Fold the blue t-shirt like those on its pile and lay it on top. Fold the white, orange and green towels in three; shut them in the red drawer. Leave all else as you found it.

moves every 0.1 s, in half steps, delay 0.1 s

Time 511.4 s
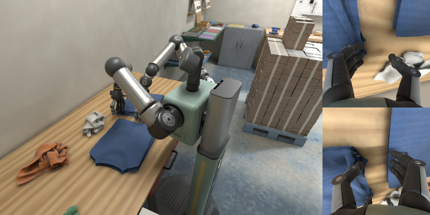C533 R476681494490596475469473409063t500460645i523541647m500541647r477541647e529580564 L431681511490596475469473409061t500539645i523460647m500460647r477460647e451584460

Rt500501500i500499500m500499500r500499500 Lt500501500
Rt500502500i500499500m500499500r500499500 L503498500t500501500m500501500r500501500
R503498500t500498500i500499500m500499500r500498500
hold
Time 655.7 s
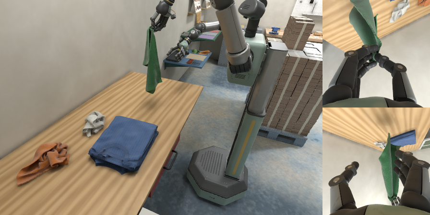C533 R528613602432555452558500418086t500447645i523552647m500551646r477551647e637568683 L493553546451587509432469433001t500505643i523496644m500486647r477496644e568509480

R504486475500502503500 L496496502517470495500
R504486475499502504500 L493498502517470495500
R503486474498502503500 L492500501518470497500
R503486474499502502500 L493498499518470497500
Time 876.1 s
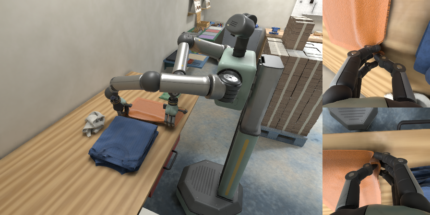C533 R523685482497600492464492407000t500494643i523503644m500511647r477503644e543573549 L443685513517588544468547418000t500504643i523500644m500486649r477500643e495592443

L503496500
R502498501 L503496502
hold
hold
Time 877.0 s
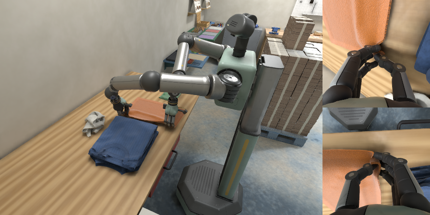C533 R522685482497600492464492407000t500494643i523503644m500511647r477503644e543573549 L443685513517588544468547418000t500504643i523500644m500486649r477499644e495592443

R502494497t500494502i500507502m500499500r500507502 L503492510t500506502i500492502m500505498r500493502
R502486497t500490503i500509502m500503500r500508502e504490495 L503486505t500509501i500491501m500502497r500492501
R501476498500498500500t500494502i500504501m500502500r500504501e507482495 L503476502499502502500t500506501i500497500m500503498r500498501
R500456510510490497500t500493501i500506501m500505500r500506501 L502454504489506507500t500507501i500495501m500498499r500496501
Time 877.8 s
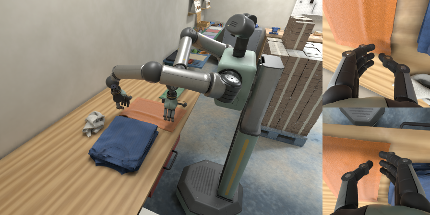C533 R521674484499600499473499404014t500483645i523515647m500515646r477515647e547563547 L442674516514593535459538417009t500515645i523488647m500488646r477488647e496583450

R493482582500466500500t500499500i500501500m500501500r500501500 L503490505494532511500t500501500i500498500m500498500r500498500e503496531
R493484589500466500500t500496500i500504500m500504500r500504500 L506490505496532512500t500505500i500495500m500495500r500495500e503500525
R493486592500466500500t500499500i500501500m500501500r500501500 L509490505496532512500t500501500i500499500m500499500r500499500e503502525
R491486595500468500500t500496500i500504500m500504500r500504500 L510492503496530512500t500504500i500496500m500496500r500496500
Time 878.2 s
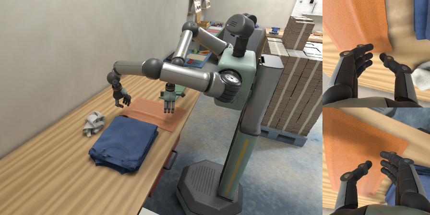C533 R519669503500600500502500400020t500480645i523518647m500518646r477518647e551556560 L443672517513595527435529430016t500517645i523484647m500484646r477484647e497581455

R486490594500468500500t500499500i500501500m500501500r500501500 L509494505496530512500t500501500i500499500m500499500r500499500
R481492587501466498500t500496500i500504500m500504500r500504500e522482543 L506496505494530511500t500505500i500495500m500496500r500495500e506500525
R475494585501466498500t500499500i500501500m500501500r500501500e519484533 L506496502494530511500t500502500i500499500m500499500r500499500e504504524
R468494575500466500500t500496500i500504500m500504500r500504500e513492526 L507496503496532512500t500505500i500496500m500496500r500496500
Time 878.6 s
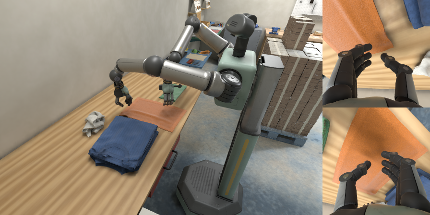C533 R515667523500600500527500404025t500478645i523521647m500521647r477521647e556552573 L444671518510597521418520446022t500520645i523481647m500481646r477481647e498580458

R463496560500466500500 L507496503496532512500t500505500i500495500m500495500r500495500e502504517
R457498550500468500500r500503500e495516516 L507498501495532509500
R453500547498470499500t500499500i500501500m500501500r500501500e488528516 L507500501495532503500t500501500i500499500m500499500r500499500
R451504542498470499500t500498500i500501500m500501500r500501500e483534512 L506500502495532503500t500502500i500498500m500498500r500499500e506510538
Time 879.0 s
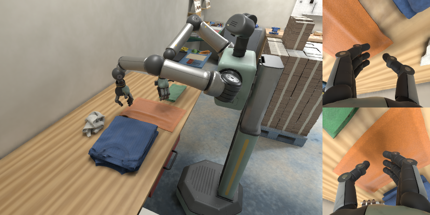C533 R507666538500600500550500414032t500475645i523524647m500524647r477524647e558551578 L445671518506599515406511467032t500525645i523476647m500476646r477476647e498579460

R448504543500468500500e480540509 L507502503495532503500i500499500m500499500r500499500
R445506543500468500500e477546507 L507502501495532503500
R442508543498470499500i500501500m500501500r500501500e474548500 L507500501493532505500i500499500m500499500e507508533
R441510542498470499500e472550490 L508502499493534505500r500499500
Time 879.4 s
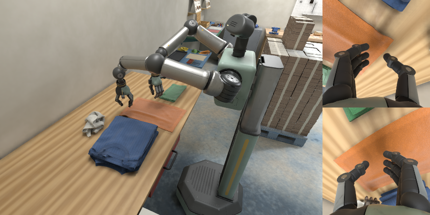C533 R494668547501600499569498428034t500473645i523525647m500525647r477525647e554559581 L446671519507599509401508491034t500527645i523475647m500475647r477475647e500579466

R436512541500468500500e468556479 L510506500495534503500
R433514542500468500500e465562467 L508506499495532503500e503514528
R433516542498470499500t500499500i500501500m500501500r500501500e462566452 L508506499495532503500t500501500i500499500m500499500r500499500
R433518542498470499500e462578436 L508508499495532503500
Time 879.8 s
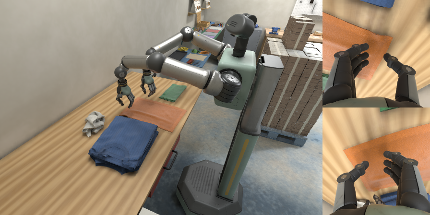C533 R480671557503600499584497446035t500473645i523526647m500526647r477526647e548570577 L447672519506600503401505516035t500527645i523474647m500474647r477474647e501580470

R435518540500472500500 L508506499495530503500
R460508522500482503500 L508504499496520502500
R486496504
hold
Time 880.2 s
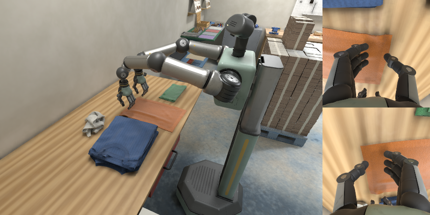C533 R467674565505600498593495463037t500472645i523526647m500526647r477526647e541584565 L447674519504600498407504536037t500528645i523473647m500474647r477474647e501580472

hold
hold
R504500501500500500500
hold
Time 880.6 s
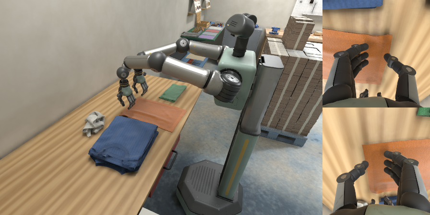C533 R466674565504600499593496464037t500472645i523526647m500526647r477526647e541584565 L448674519504600498407504537037t500528645i523473647m500473647r477473647e502580473

L504500498
hold
hold
hold
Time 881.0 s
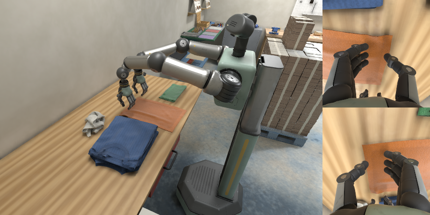C533 R466674565504600499593496464037t500472645i523526647m500526647r477526647e541584564 L448674519504600498407504536037t500528645i523473647m500473647r477473647e501580472

R502518501 L497516500
R500536500 L493534502e500548526
R500544500 L495544503e497560523
R500544500 L498544503
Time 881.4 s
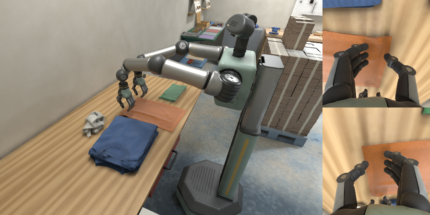C533 R466679565504600499593496464037t500472645i523526647m500526647r477526647e541587563 L446679519504600498407504536037t500528645i523473647m500473647r477473647e501584474

R506544499 L502544501
R507540498 L506540499
R507522501e496536489 L505522497
Re497524490 L507508498t500501500
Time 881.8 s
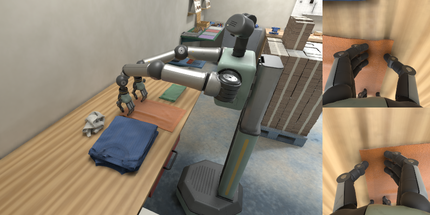C533 R465688565504600499593496464036t500473645i523526647m500526647r477526647e540595562 L445688519503600498407504536036t500527645i523473647m500473647r477473647e501592477

hold
Lt500501500
Rt500502500i500498500m500498500r500498500 Lt500499500i500502500m500502500r500502500
Rt500504499i500497499 L508506496t500498500m500501500
R510502497t500509498i500495499m500496499r500495499 L511506496t500493499i500504499m500504499r500504499
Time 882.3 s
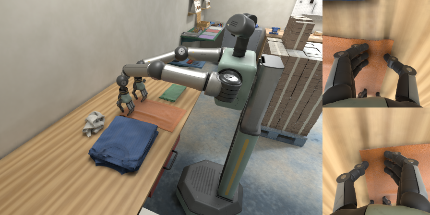C533 R465688565503600499593497464036t500472645i523526647m500526647r477526647e540596562 L445688519503600499407503536036t500527644i523474647m500474646r477474647e501592477

R512502497t500513496i500493498m500493498r500493498 L511506496t500488497i500506498m500506498r500506498
R514502498t500513496i500493498r500493498 L511506496t500487496i500506498m500506498r500507498
R511500499i500494499m500494499r500494499 L512504494t500490497i500506499m500506499r500506499
R511498499t500506499i500495500m500496500 L512502494t500493499i500505500r500505500
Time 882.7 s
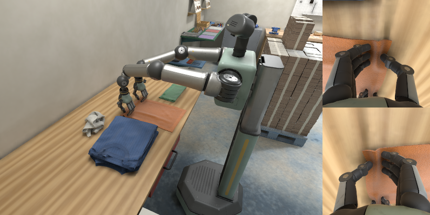C533 R466689564504600499593496464018t500484642i523519645m500520645r477519645e540595563 L446689519503600498407504536020t500517642i523479645m500479645r477480645e501592475

R510498497t500505500i500496500m500496500r500496500 L511502496i500504500m500504500r500504500
R510498497t500504500i500496500m500496500r500497500 Lt500496500i500504500m500503500r500504500
R511500499t500504500i500496500m500496500r500496500 L508502496t500496500i500503500m500503501r500503500
R510500500t500504500i500496500m500496500r500496500 L511502496t500496499i500503500m500503500r500503500
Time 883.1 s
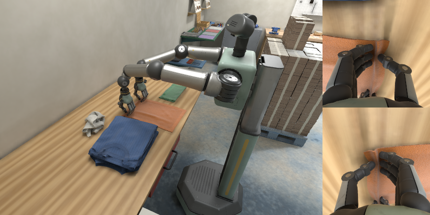C533 R468689564504600499593496464008t500489641i523515645m500515645r477515645e540594565 L448689519504600498407504536010t500512641i523485645m500484644r477485645e500591474

R510500497t500504499i500496499m500496499r500496499 L511502496t500496499i500503500m500503500r500503500
R510498497t500504499i500496499r500496499 Lt500496499i500503500m500503500r500503500
R510498497t500504499m500496500 L508500496
R508500499i500497500 L511500496t500496499i500502500m500503500r500502500
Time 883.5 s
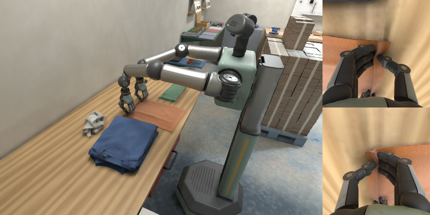C533 R469689563504600499593496463003t500492641i523511644m500513645r477511644e541592566 L449689518504600498407504536005t500510641i523488644m500487644r477488645e500591472

R507498501t500504499r500498500 Lr500502500
Rt500505498i500498500m500496499r500498500 Lt500495499m500503500r500502500
Rt500506498i500498500m500495499r500498500 Li500501501m500504500
Rr500498500
R506500499i500498500 Lt500494498i500502500r500503499
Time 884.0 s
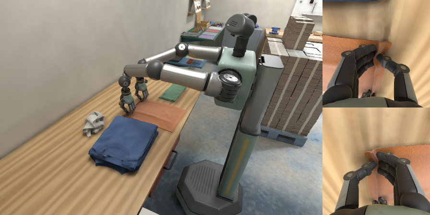C533 R469689563504600499593496463003t500492642i523509645m500512646r477509644e541592567 L449688518504600498407504536004t500510642i523490645m500488645r477490645e499590471

Rt500506497i500497499m500494498r500498500 Lm500505499
Rt500507497r500498500 Li500502500
Lt500494498
Li500502500r500502500
Lt500493498
Lt500493497i500502499m500506498
Lr500503499
Lt500493497i500502499
hold
R506498499 L505500497502500501500
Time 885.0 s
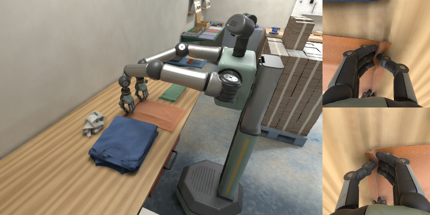C533 R469689563504600499593496463003t500492642i523508645m500512646r477507645e541592568 L449688518504600498407504536004t500509643i523493644m500488646r477492645e499590471

R508484499504500508500e506488528 L509486495504500508500i500501500
R514468496508500516500e517470565 L513470493506500518500
R521456493508500522500m500493498e522464572 L520460491509500520500t500493497
R526458490508500522500 L526460490509500520500m500507498
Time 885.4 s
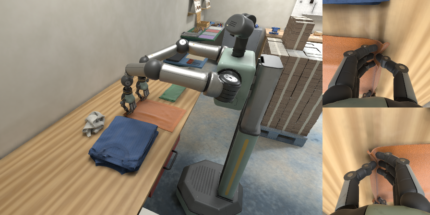C533 R470685563496600502593505463003t500492642i523507645m500512646r477507645e543588575 L450685517495600502407495536003t500508642i523494644m500488646r477493644e498586463

R528464487508498519500 L528462487508500519500
R531470487506498518500 L531468487508500516500r500502500
R531472487506500518500r500498500 L531474487508500516500
R534476486508500516500 L535476485506500518500i500501500
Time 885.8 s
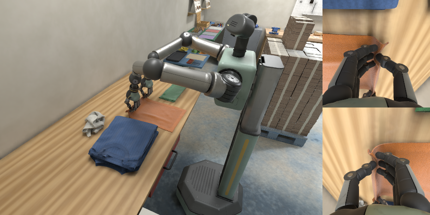C533 R476677560481598508591521465003t500491643i523507644m500512646r477507645e549579588 L456677514481598508409479536002t500508642i523494644m500488646r477494644e497579447

R538478484509500517500i500498500 L538478484508500519500t500493497
R541482484508500519500t500508497r500499499 L541480484508500519500
R541486484507500521500 L542486482508500519500
R541490484507500521500i500498499r500499499 L541490484508500519500
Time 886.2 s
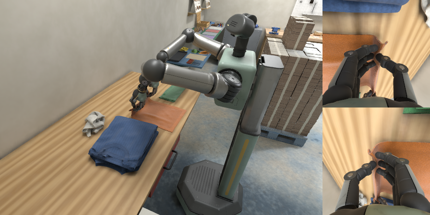C533 R484672556467593514587536466003t500491643i523507645m500512646r477506645e554574594 L464673511467593513413464534002t500508643i523495644m500488646r477494645e498576436

R542496482508500519500m500493498 L542498482508500519500m500508498e504496475
R542504482508500519500t500509496 L541504481508500519500
R542510482509500520500 L542508482508500519500i500501500r500502499
R541512484509500520500i500498500e486502476 L542512482508500519500
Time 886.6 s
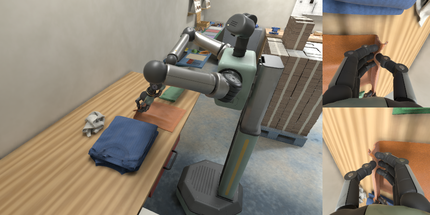C533 R492672553453586519580551469003t500491643i523506644m500512646r477506644e555572596 L472673507453586519419450531002t500508643i523495644m500488646r477494645e499575430

R538516484509500517500r500498500e482494462 L539516483508500519500t500492497
R537520486508500516500m500492498e478500457 L538520484506500518500
R535524485508500516500 L537524486506500515500
R533526488506500515500i500498499 L533524488506500515500
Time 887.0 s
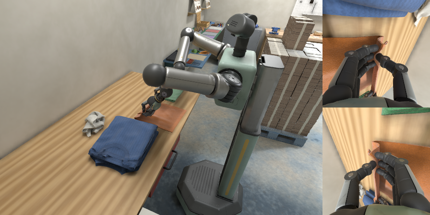C533 R500676549442578524573563472003t500491644i523506645m500512646r477506645e551572588 L480677504442578524427437528002t500507643i523496644m500488646r477494644e498578429

R533528488504500514500 L533528488506500515500t500492496i500501500r500502500e490542515
R529526490506500512500e477518443 L529526490506500512500m500509498e487554510
R519516492e483506453 L521516493e493540505
Lm500509497r500503499
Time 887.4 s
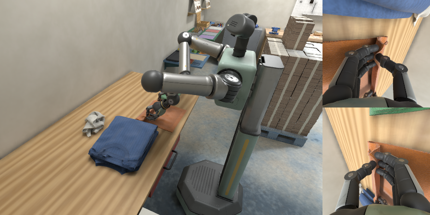C533 R506682547435571527566570475003t500491644i523505644m500512646r477505645e546576577 L486683501435571527433430525002t500507643i523496644m500488647r477495645e496587432

Lt500491496i500501500
R503500502
hold
hold
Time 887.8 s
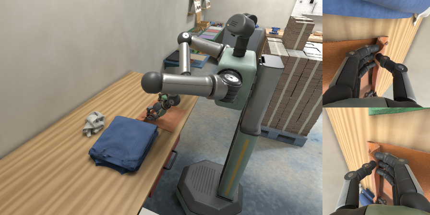C533 R506682547435571527566571475003t500491644i523505644m500512646r477505645e545576575 L486683501435571527434430526002t500507643i523497644m500488647r477495645e496588433

hold
Lm500510497
hold
L503496502
Lr500503499
Li500501500
